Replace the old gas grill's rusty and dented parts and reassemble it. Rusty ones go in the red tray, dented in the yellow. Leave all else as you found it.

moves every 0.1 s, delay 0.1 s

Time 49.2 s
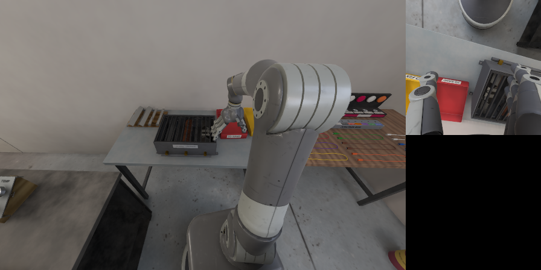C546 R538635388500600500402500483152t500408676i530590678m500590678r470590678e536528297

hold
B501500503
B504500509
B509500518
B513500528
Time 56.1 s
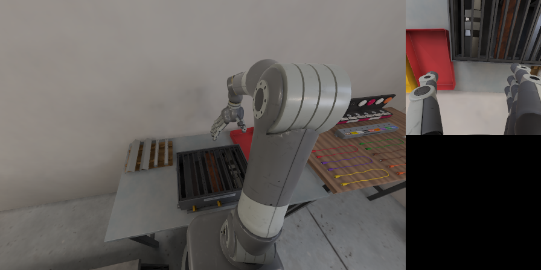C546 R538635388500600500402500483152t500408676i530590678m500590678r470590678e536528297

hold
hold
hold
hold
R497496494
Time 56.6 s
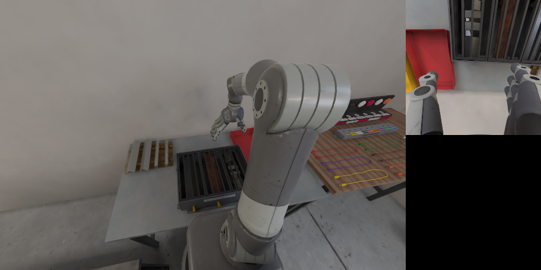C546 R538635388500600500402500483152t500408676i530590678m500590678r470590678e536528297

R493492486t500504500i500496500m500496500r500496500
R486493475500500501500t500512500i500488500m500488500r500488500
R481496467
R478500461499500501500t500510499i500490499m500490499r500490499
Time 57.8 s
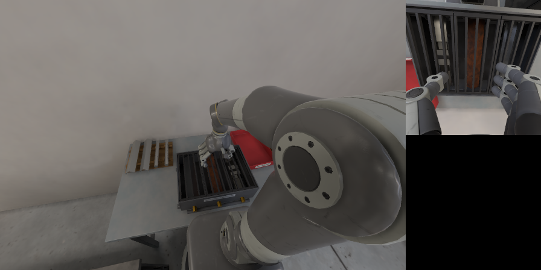C546 R517643350497600500402497483103t500431676i530557678m500557678r470557678e533523267

R498517498500500501500t500511500i500495500m500495500r500495500
R500508499t500511500i500495500m500495500r500495500
Rt500511500
R500500500t500511500
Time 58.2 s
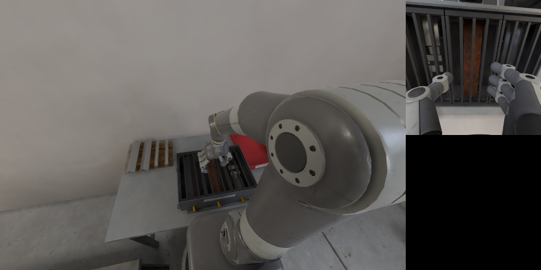C546 R515653347496600499402496483079t500443676i530546678m500546678r470546678e533523271

Rt500507500i500495500m500495500r500495500
Rt500502500i500499500m500499500r500499500
Rt500505500i500498500m500498500r500498500
Rt500502500i500502500m500502500r500502500
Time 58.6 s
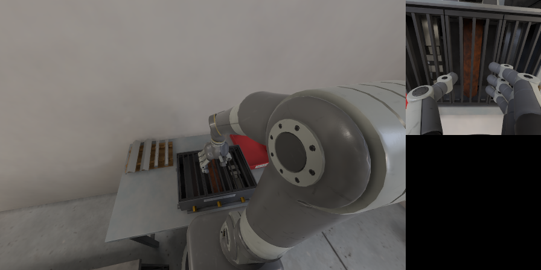C546 R515653347496600499402496483066t500452676i530542678m500542678r470542678e533523271

Rt500502500
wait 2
R502508500
R503515500
R502519501
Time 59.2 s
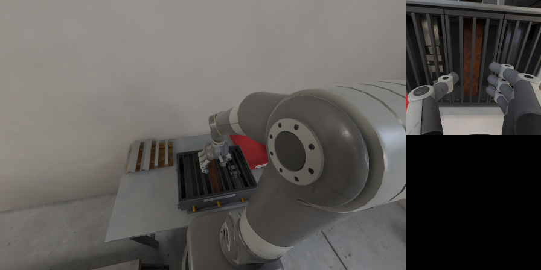C546 R516655347496600499402496483065t500454676i530543678m500543678r470543678e532523272

R500519501
R500518500
R500516500
R500513499
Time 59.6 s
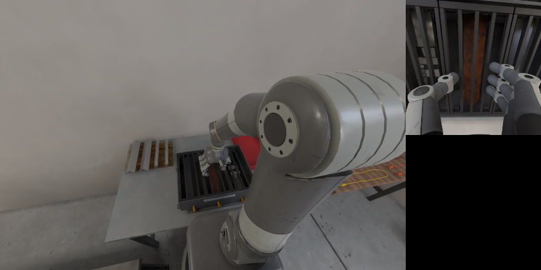C546 R516663347496600499402496483064t500455676i530543678m500543678r470543678e532524279

R501511499t500499501i500496500m500496500r500496500
R501511499t500504500i500497500m500497500r500497500
Rt500515498i500492499m500492499r500492499
Rt500526494i500486498m500486498r500486498
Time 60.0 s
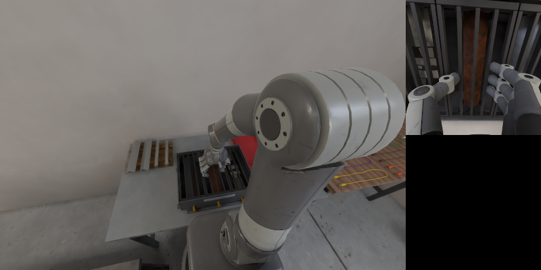C546 R516665348497600500402497483062t500457675i530543678m500543678r470543678e532524282

Rt500530492i500484497m500484497r500484497
hold
hold
R500504499
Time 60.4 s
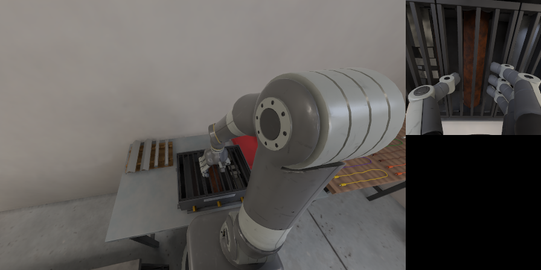C546 R516665348497600500402497483060t500459674i530543678m500543678r470543678e532524282

R500500499
R500494499
R500488499
R500483500
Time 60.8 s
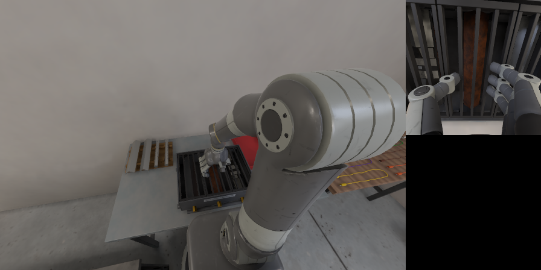C546 R516664347497600499402497483061t500459674i530543678m500543678r470543678e532524280

R500482501
R500485501
hold
hold
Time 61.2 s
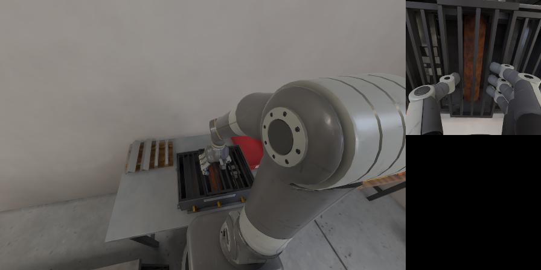C546 R516659347496600499402496483061t500459675i530543678m500543678r470543678e532523275

hold
R495492499
R487487497
R476487495
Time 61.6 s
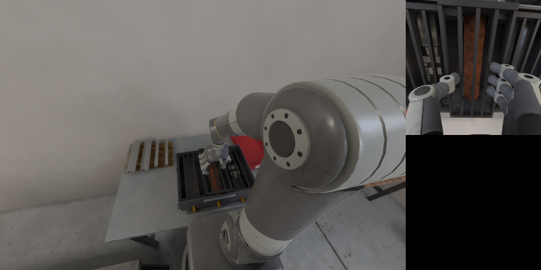C546 R516658347496600499402496483061t500459675i530543678m500543678r470543678e532523274

R467490494501500499500
R461494493
R460497493
R464499494500500500500
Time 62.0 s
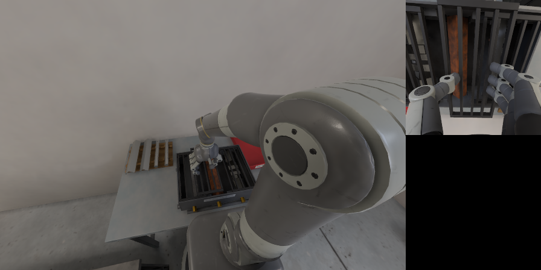C546 R502654344497600500402497483061t500459675i530543678m500543678r470543678e531523272

R469501495
R476503495500500500500
R483504496
R490507498
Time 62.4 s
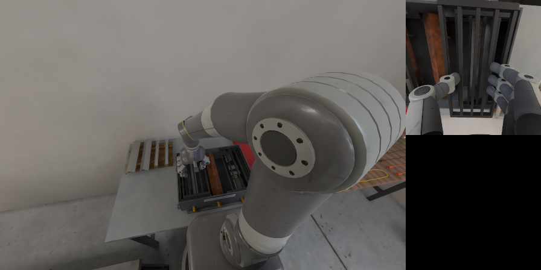C546 R488656342499600500401499483061t500459675i530543678m500543678r470543678e529524277

R494509499
R497509500
R499509500t500522495i500488498m500488498r500488498
Rt500508499i500496500m500496500r500496500
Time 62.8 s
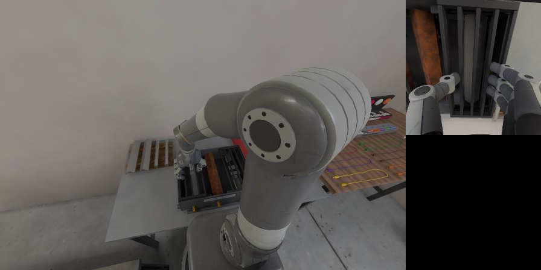C546 R484661341498600500401498483061t500459675i530543678m500543678r470543678e527524282

Rt500499500i500501500m500501500r500501500
Rt500499500i500501500m500501500r500501500
Ri500501500
hold
Rt500499500
R501499500m500501500
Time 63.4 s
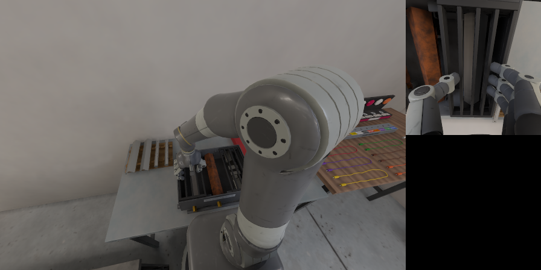C546 R484662342498600500401498483063t500458675i530544678m500544678r470544678e527525283

R501493500i500501500r500501500
R502485500t500498500
R510480501
R520482503t500498500i500499500m500499500r500499500
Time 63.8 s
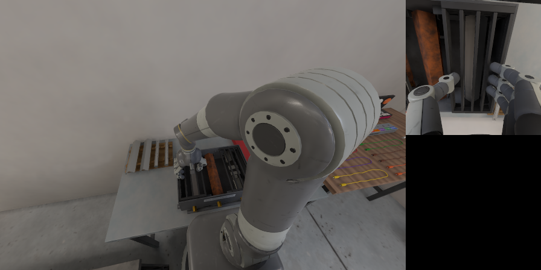C546 R485657342498600500401498483065t500457675i530545678m500545678r470545678e528524280

R532487506
R543492508t500498501
R549495509499500500500
R552497509
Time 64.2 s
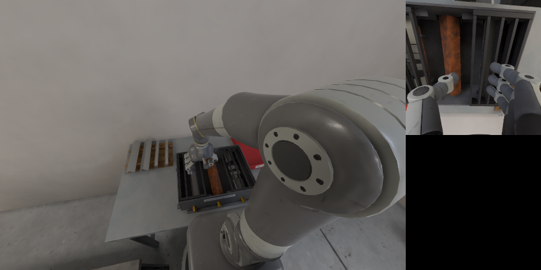C546 R498652344497600500402497483065t500455675i530544678m500544678r470544678e531523272

R553498509500500500500
R554499509
R554501509
R553503510
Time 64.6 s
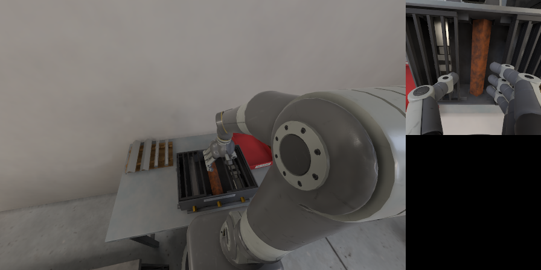C546 R522651348496600500402496483067t500454676i530544678m500544678r470544678e533523269

R549504509500500500500
R542506507
R529509505
R516510504
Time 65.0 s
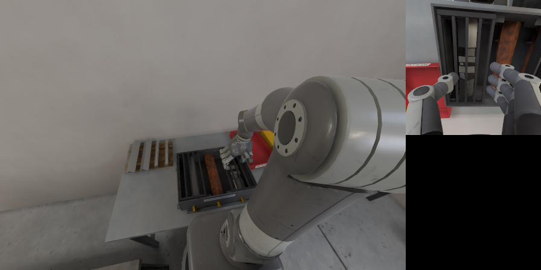C546 R543653351495600500402495483067t500454676i530544678m500544678r470544678e535523275

R507506502
R502502500500500499500
hold
hold
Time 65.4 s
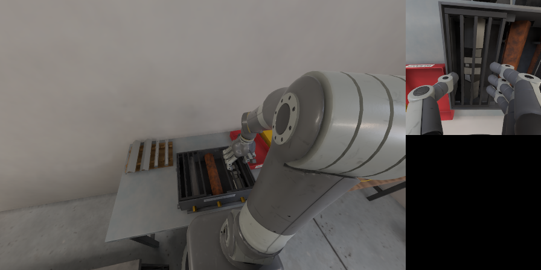C546 R548656352496600500402496483067t500454676i530544678m500544678r470544678e536524278

hold
hold
hold
R500506501
R500513501
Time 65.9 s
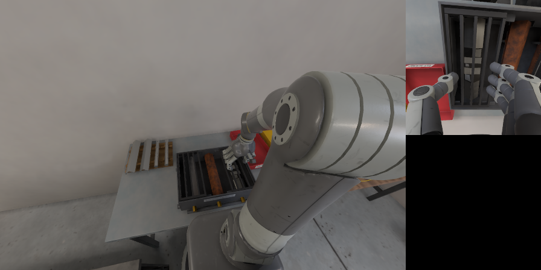C546 R548656353496600500402496483067t500454676i530544678m500544678r470544678e536524278

R500517500
R500516500
R500514499
R500512500
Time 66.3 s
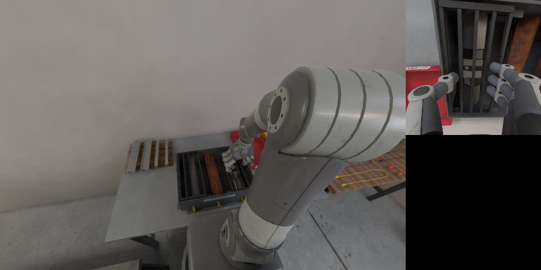C546 R548663353496600499402496483065t500455676i530544678m500544678r470544678e537524284

R501511500
R501511500t500499501i500496500m500496500r500496500
R500511500t500504500i500497500m500497500r500497500
Rt500515498i500491499m500491499r500491499
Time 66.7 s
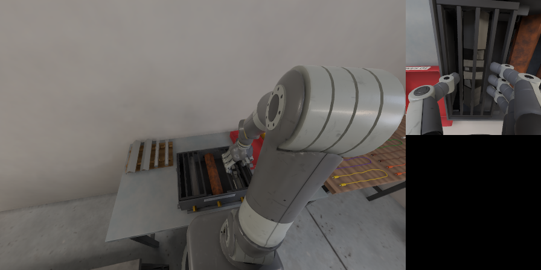C546 R548665353498600500401498483062t500458675i530543678m500543678r470543678e537525286

Rt500526494i500486498m500486498r500486498
Rt500529492i500484497m500484497r500484497
hold
hold
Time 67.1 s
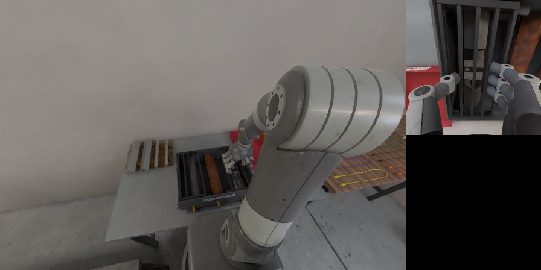C546 R548665353497600500402497483060t500459674i530543678m500543678r470543678e537525286

R499505499
R500500499
R500495499
R500489499
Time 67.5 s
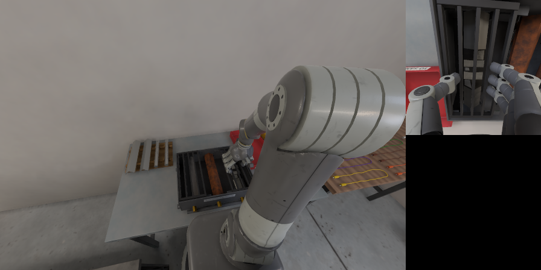C546 R548665352497600500402497483060t500459674i530543678m500543678r470543678e537525285

R500483500
R500482501
R500485501
R500491500
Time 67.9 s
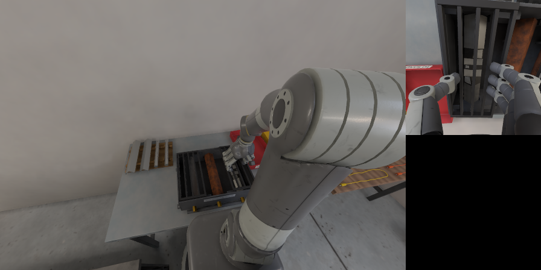C546 R548660352496600500402496483061t500459674i530543678m500543678r470543678e536524281

hold
hold
R494492499
R486486498
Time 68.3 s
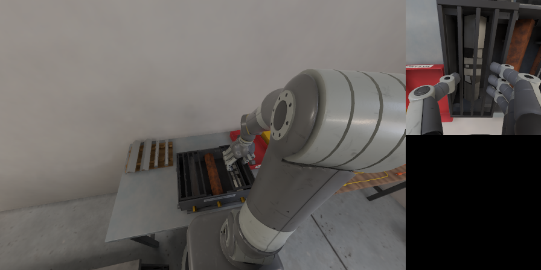C546 R548658352496600499402496483061t500459674i530543678m500543678r470543678e536524280

R474485495
R464489493
R459492493
R458493493
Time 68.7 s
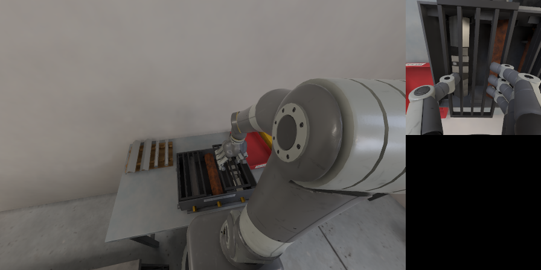C546 R535654350496600500402496483061t500459675i530543678m500543678r470543678e535523274

R459494493500500500500
R459495492
R458496492500500500500
R458497493
